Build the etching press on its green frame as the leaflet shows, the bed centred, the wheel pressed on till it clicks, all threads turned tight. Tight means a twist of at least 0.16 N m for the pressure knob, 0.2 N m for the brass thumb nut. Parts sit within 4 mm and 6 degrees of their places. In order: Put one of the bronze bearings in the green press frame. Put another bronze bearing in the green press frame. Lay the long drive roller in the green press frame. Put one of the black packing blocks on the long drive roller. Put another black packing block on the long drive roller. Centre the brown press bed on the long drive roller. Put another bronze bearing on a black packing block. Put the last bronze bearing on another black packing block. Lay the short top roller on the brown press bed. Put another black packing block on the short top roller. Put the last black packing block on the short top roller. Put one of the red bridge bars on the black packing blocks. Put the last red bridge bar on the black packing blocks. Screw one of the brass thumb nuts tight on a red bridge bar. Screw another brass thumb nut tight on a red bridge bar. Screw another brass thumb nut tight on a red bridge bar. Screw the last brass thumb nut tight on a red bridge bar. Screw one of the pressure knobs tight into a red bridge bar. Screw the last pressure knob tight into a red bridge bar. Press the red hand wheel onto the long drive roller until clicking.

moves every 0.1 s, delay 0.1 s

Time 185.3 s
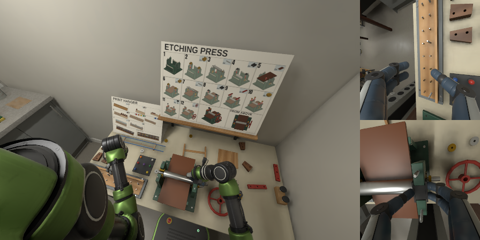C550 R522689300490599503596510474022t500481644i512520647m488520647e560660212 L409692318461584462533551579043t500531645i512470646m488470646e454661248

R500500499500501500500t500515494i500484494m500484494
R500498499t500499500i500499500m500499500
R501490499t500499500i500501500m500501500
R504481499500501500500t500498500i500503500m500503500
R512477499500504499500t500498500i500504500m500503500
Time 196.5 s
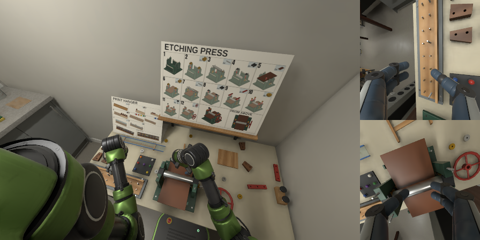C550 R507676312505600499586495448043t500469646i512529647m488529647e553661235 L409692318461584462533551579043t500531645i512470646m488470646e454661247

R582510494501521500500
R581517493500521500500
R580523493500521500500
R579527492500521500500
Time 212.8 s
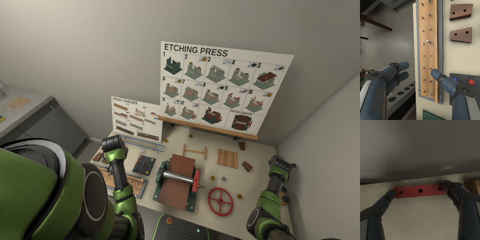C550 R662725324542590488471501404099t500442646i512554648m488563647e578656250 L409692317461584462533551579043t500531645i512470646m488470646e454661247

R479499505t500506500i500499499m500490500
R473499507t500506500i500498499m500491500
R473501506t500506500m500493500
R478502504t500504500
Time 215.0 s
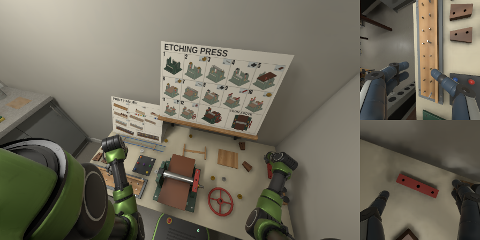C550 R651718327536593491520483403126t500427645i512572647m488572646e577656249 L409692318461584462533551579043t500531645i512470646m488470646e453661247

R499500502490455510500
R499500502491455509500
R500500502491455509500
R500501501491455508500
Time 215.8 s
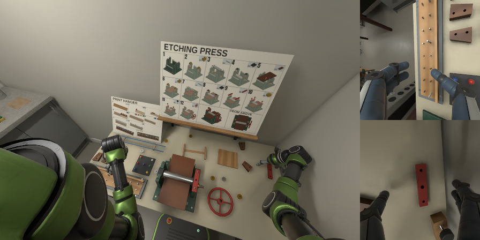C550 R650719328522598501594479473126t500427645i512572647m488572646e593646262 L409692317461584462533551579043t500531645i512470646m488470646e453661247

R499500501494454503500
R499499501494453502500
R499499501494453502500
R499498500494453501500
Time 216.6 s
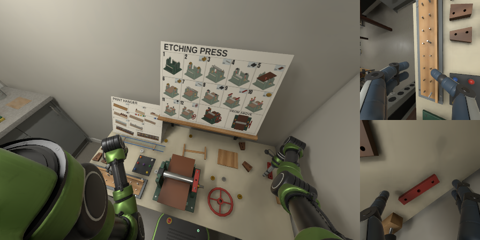C550 R650719329514599507569486571126t500427645i512572647m488572646e601634276 L409692317461584462533551579043t500531645i512470646m488470646e453661247

R498495499493453500500
R498495498494453500500
R498496498494454501500
R498496497495454501500
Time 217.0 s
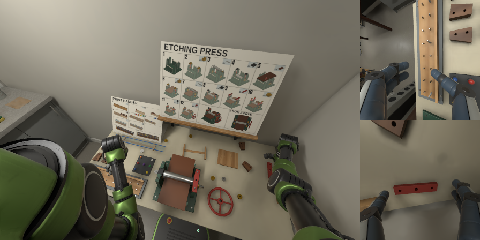C550 R650718329510599506523492597126t500427645i512572647m488572646e598633278 L409692317461584462533551579043t500531645i512470646m488470646e453661247

R498496497495453501500
R498497496495453501500
R499496496496453501500
R500497496496453502500
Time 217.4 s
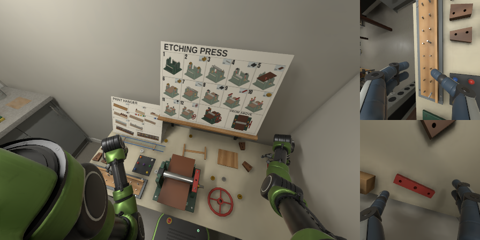C550 R650717329505600505471497596126t500427645i512572647m488572646e593638275 L409692317461584462533551579043t500531645i512470646m488470646e453661247

R501497495497453502500
R502498495497453502500
R504498494498455502500
R505500494499457502500
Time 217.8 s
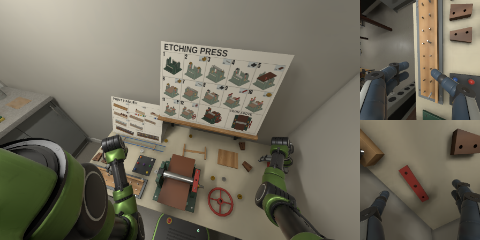C550 R650716328500600503426498567126t500427645i512572647m488572646e588645269 L409692317461584462533551579043t500531645i512470646m488470646e453661247

R505502494499463502500
R504505495500472501500
R502506497500482501500
hold
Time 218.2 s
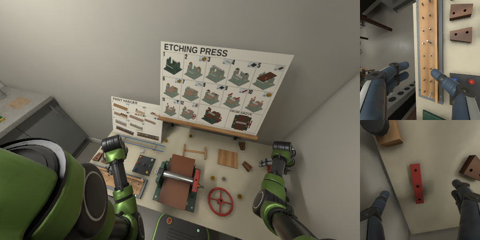C550 R652717326497600501406497533126t500427645i512572647m488572646e585649263 L409692317461584462533551579043t500531645i512470646m488470646e453661247

R500502499
hold
hold
hold
hold
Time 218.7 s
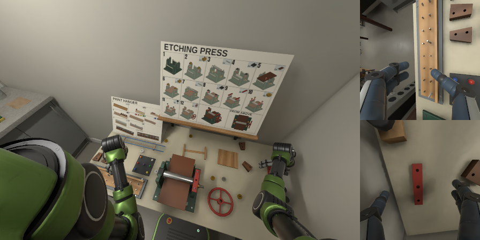C550 R652718326497600501404496529126t500427645i512572647m488572646e585649262 L409692317461584462533551579043t500531645i512470646m488470646e453661247

hold
Rt500510501i500492500m500491501
Rt500513501i500488500m500487501
Rt500512500i500489500m500488500
Rt500510499i500490499m500490499
Rt500510499i500489499m500490499
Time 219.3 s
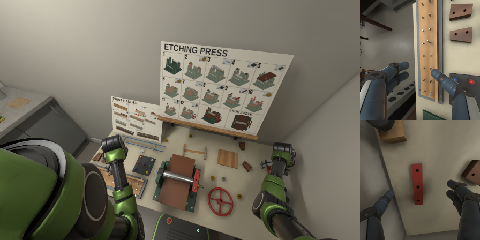C550 R652718326497600501404496529104t500439646i512561647m488560647e585649262 L409692317461584462533551579043t500531645i512470646m488470646e453661247

Rt500511500i500489500m500489500
Rt500512500i500488500m500488500
Rt500513500i500487500m500487500
Rt500512500i500488500m500488500
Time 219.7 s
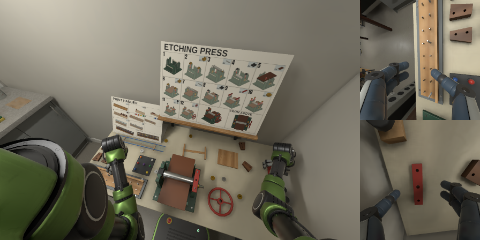C550 R652718326497600501404496529078t500452645i512548647m488547647e585649262 L409692317461584462533551579043t500531645i512470646m488470646e453661247

Rt500512500i500488500m500488500
Rt500511500i500488500m500488500
Rt500503500i500498500m500498500
Rt500507498i500495499m500495499
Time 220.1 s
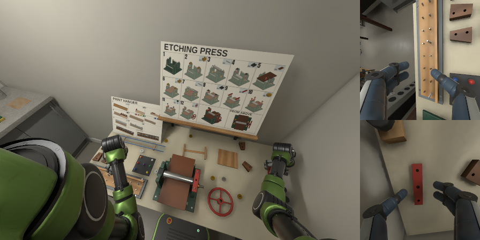C550 R652718326497600501404496529048t500467646i512533647m488533647e585649262 L409692317461584462533551579043t500531645i512470646m488470646e453661247

Rt500501500i500499500m500499500
Rt500505499i500495499m500495499
Rt500500501i500498501m500498501
Rt500503500i500498500m500498500
Rt500508498i500494499m500494499
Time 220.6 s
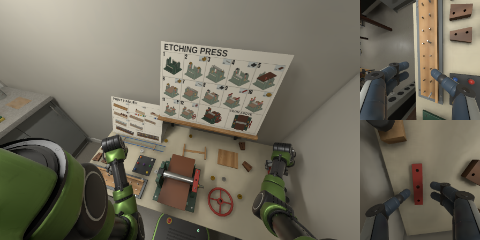C550 R652718326497600501404496529039t500472645i512528646m488528646e585649262 L409692317461584462533551579043t500531645i512470646m488470646e453661247

Rt500499500i500499500m500499500
hold
hold
R502509500500503500500t500498501
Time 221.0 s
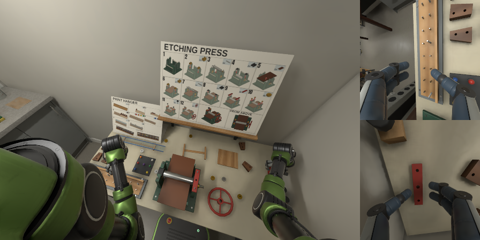C550 R652718326497600501404496529035t500474645i512526646m488526646e585649262 L409692317461584462533551579043t500531645i512470646m488470646e453661247

R503518501500506500500i500501500m500501500
R504523501500507500500
R503521501
R501515500
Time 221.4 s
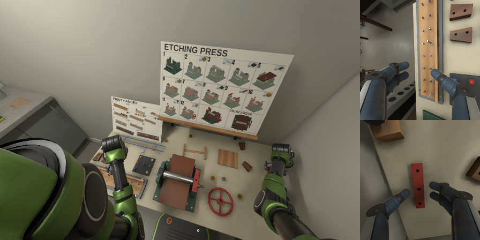C550 R653723326496600501406496533039t500471646i512527646m488527646e587647265 L409692317461584462533551579043t500531645i512470646m488470646e453661247

hold
hold
hold
hold
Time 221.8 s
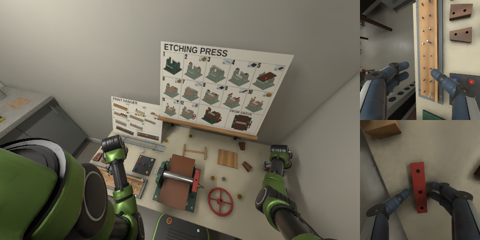C550 R653727327497600501406497535038t500472645i512527646m488527646e588646266 L409692317461584462533551579043t500531645i512470646m488470646e453661247

R499501499500500500500
Rt500508500i500492500m500492500
R499501499500501500500t500512500i500488500m500488500
Rt500512500i500489500m500489500
Rt500504498i500497499m500497499
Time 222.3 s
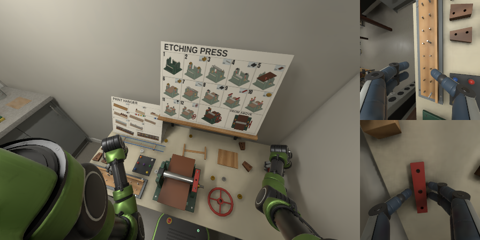C550 R654727327497600501406497535027t500477646i512521647m488521647e588646266 L409692317461584462533551579043t500531645i512470646m488470646e453661247

Rt500507497i500495498m500494498
Rt500513494i500491496m500490496
R499500498t500514495i500491497
Ri500490497m500490497
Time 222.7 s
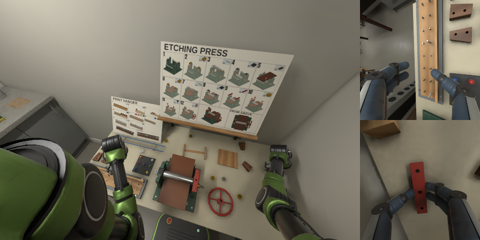C550 R653727327497600501407497536019t500482644i512518646m488518646e588646266 L409692317461584462533551579043t500531645i512470646m488470646e453661247

R497495498
R495487498501501500500
R486479498504507500500
R471475498507515499500
R452478497511525500500
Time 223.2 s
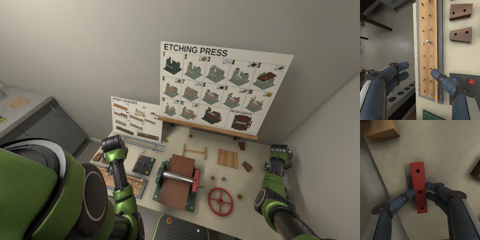C550 R652724326497600502407496537019t500482644i512518646m488518646e586648264 L409692317461584462533551579043t500531645i512470646m488470646e453661247

R436483496515533501500
R427487497517539503500
R422491498518542505500
R421494501518543508500
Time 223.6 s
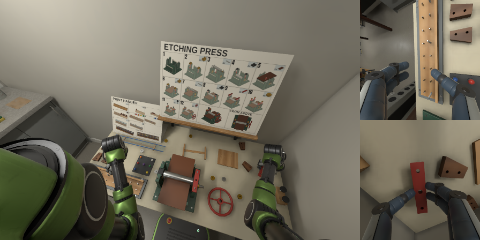C550 R634718326500598518424489564019t500482644i512518646m488518646e575655254 L409692317461584462533551579043t500531645i512470646m488470646e453661247

R420496502518543510500
R420496504518543512500
R420496505517542514500
R419494507516542517500
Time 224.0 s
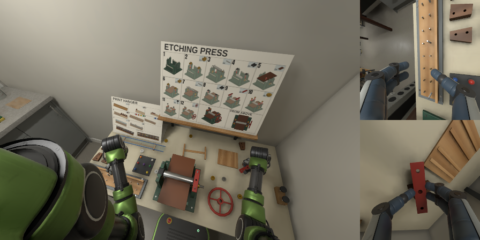C550 R609717328505593537464467587019t500482644i512518646m488518646e565659243 L409692317461584462533551579043t500531645i512470646m488470646e453661247

R418492508514542519500t500512496i500489496m500489496
R417488509511542521500
R417483510508541522500
R418477509504540522500
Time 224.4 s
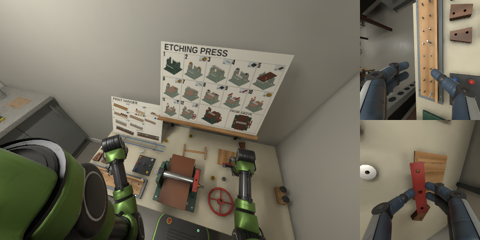C550 R583714331510587549513450586019t500482644i512518646m488518646e559661235 L409692318461584462533551579043t500531645i512470646m488470646e454661247

R419471509500539522500
R419466506496538522500
R420463504493537521500
R420462500491535520500
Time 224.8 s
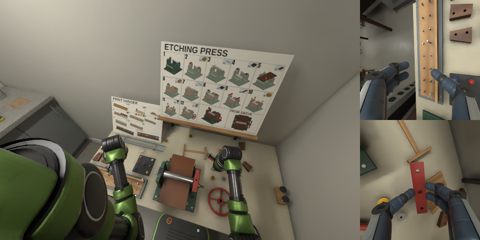C550 R556706334511588546560457568019t500482644i512518646m488518646e558661234 L409692318461584462533551579043t500531645i512470646m488470646e454661247

R421462496490534518500
R421462491490534516500
R422463485489533514500
R422464480488533513500
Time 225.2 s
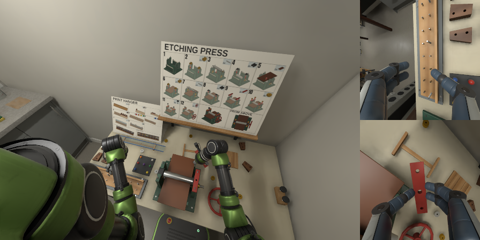C550 R531695333509594532588477541019t500482644i512518646m488518646e555660240 L409692317461584462533551579043t500531645i512470646m488470646e454661247

R423465475488532511500
R424466470488531509500
R426467466488530508500
R431472464488528507500
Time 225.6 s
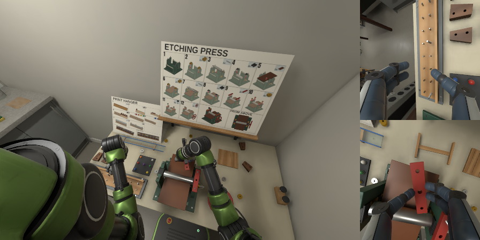C550 R506684326507598517599491509019t500482644i512518646m488518646e550659244 L409692317461584462533551579043t500531645i512470646m488470646e454661247

R439477465489525505500
R452486470491520503500
R467494478494513502500
R482501486497508502500
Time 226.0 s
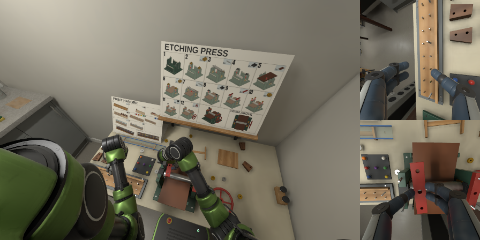C550 R485676315505600502598496480019t500482644i512518646m488518646e544658246 L409692318461584462533551579043t500531645i512470646m488470646e454661247

hold
hold
hold
hold
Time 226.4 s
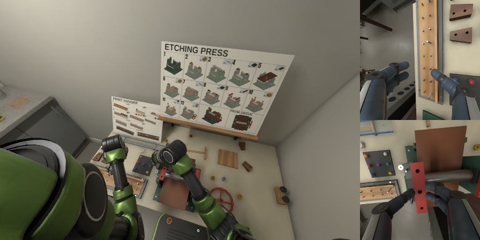C550 R481677311503600499596497474019t500482644i512518646m488518646e543658245 L409692318461584462533551579043t500531645i512470646m488470646e454661247

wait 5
R502499498
hold
hold
hold
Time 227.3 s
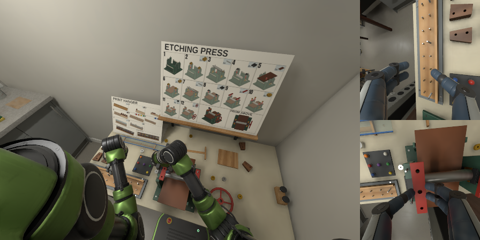C550 R481677311503600499596497474019t500482644i512518646m488518646e543658245 L409692318461584462533551579043t500531645i512470646m488470646e454661247

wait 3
R493499500
R485499502501500499500
R481501503
R484504502
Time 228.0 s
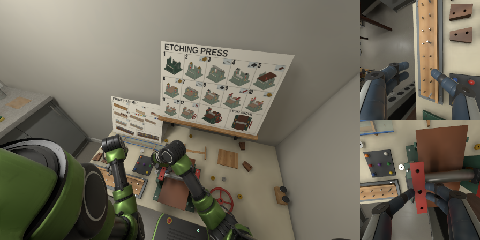C550 R479677312503600499596497474019t500482644i512518646m488518646e542658246 L409692318461584462533551579043t500531645i512470646m488470646e454661247

R490507501
R496508499
hold
R501502498
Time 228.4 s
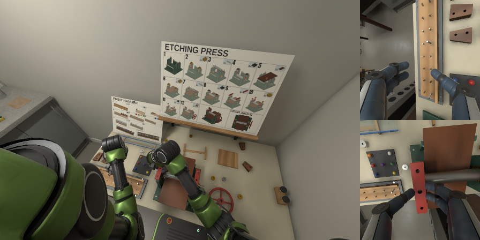C550 R475679312504600500596496474019t500482645i512518646m488518646e540657247 L409692318461584462533551579043t500531645i512470646m488470646e454661247

hold
hold
R501505499
R501510499
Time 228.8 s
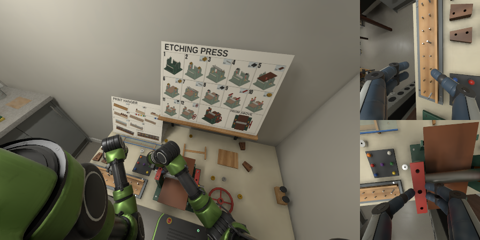C550 R475680312504600500596496474019t500482645i512518646m488518646e540657247 L409692318461584462533551579043t500531645i512470646m488470646e454661247

R501513499
R501512498
R501508498
hold
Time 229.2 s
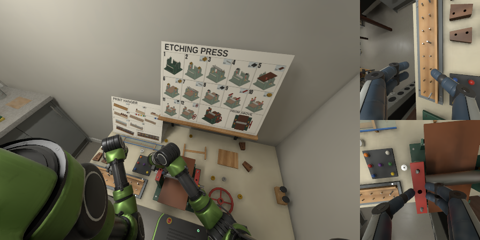C550 R475684312504600500596496474019t500482645i512518646m488518646e541658246 L409692318461584462533551579043t500531645i512470646m488470646e454661247

R501501499
hold
hold
hold
Rt500506498i500495498m500494498 L512496498501503497500t500499500i500501500m500501500
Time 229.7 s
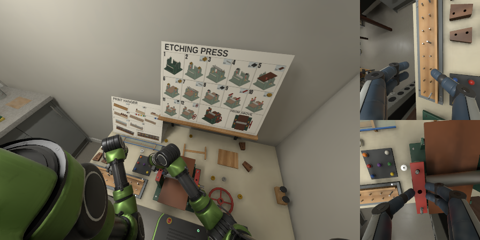C550 R475685312504600500596496474019t500482645i512518646m488518646e542658245 L409692318461584462533551579043t500531645i512470646m488470646e454661247

R501497499500501500500t500501500i500499500m500499500 L526492497501507493500t500492499i500506499m500506499
R501490498t500499500i500502500m500502500 L547486496502513488500t500498500i500502500m500502500
R502481497t500498500i500503500m500503500 L562481495503517485500t500490498i500508499m500508499
R509478491498502502500t500497500i500504500m500504500 L573478494504521482500t500503501i500499501m500499501
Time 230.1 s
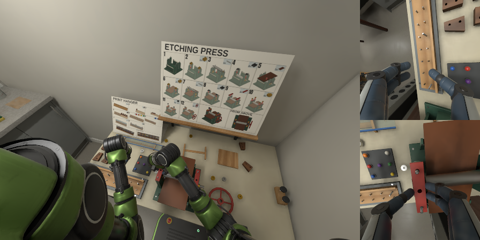C550 R475684312504600500596496473022t500480645i512519646m488519646e542658245 L418689317465588467544547577036t500526644i512473646m488473646e454661245

R518482483496505504500t500492500i500508500m500508500 L579476493504523481500
R532492470492510506500 L582476492504525481500
R543500458489514508500t500495500i500505500 L583476491503527482500
R550509447486517509500 L584478492503529483500i500499500
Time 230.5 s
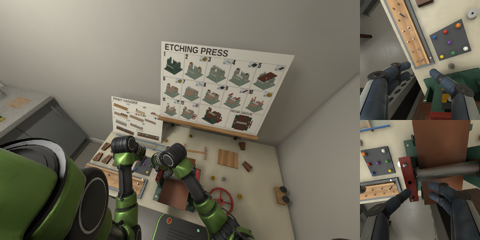C550 R481679307499600495594499467036t500473645i512526646m488526646e545659243 L444682316476595479571532563039t500529645i512473647m488473647e453660239

R553514441485518509500m500501500 L584482494502531484500
R553518438484518508500t500499500 L585488498501533486500
R552520437483519507500 L585494502500535488500
R552523439481520506500 L585501508499537489500
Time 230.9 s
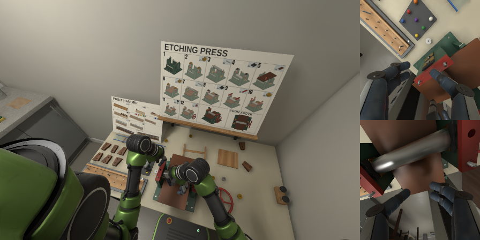C550 R497683288486597480586501448039t500472645i512528646m488527646e559661224 L471677315485598488592518535039t500529645i512472647m488473647e449660240

R554525442479521505500 L585507514498538490500
R560527450476524503500 L584514518498538492500
R565529458472527501500 L582519519498538493500
R569530469469529499500 L581525515499539493500
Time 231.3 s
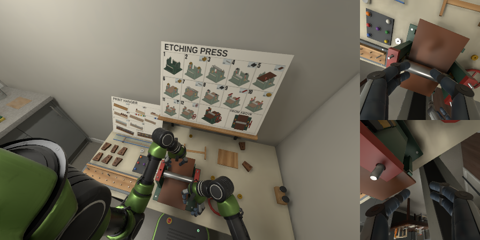C550 R515691270473589462570491429039t500471645i512528646m488528646e567657199 L498680320490599491599510493040t500529645i512472647m488473647e451661255

R572531477468530497500 L579530509499539493500
R575531486469530495500 L577536500500538493500
R578531491470530494500 L574541492501536493500
R579531491472530493500 L571546485502535493500
